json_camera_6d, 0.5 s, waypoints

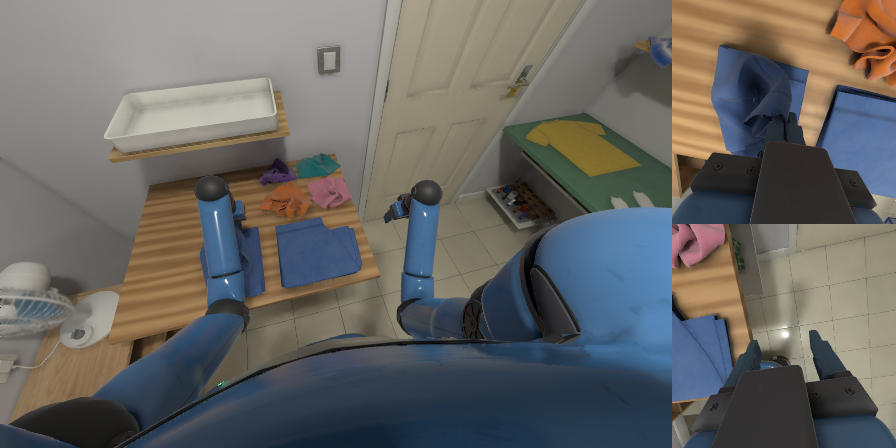R 222 -27 814, -9 24 97, 97 -21 14, 70. L -343 4 774, -13 40 91, 97 -16 21, 8. Base. Camera 1559, 0 -55 -84
{"right": {"position": [0.222, -0.027, 0.814], "rotation": [-0.239, -0.947, 0.213, 0.967, -0.212, 0.140], "gripper": 0.070}, "left": {"position": [-0.343, 0.004, 0.774], "rotation": [-0.230, -0.900, 0.369, 0.965, -0.163, 0.206], "gripper": 0.008}, "base": [0.000, 0.000, 0.000]}

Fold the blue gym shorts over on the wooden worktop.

{"right": {"position": [0.221, -0.027, 0.813], "rotation": [-0.239, -0.947, 0.214, 0.967, -0.213, 0.139], "gripper": 0.070}, "left": {"position": [-0.344, 0.004, 0.774], "rotation": [-0.230, -0.901, 0.369, 0.965, -0.163, 0.206], "gripper": 0.005}, "base": [0.000, 0.000, 0.000]}
